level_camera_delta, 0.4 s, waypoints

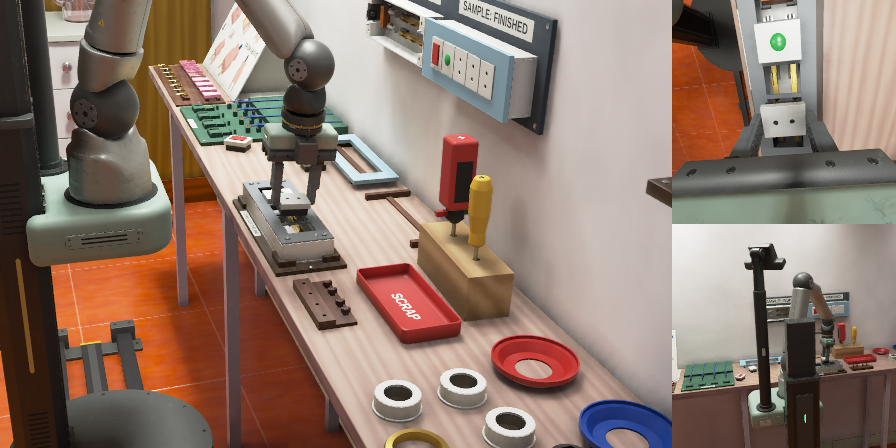R -53 534 1322, -10 99 7, 95 7 32, 49. Base. Camera 619, 1 40 92, 100 -3 0

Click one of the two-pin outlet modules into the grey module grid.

R500502500500500500488 B500500500
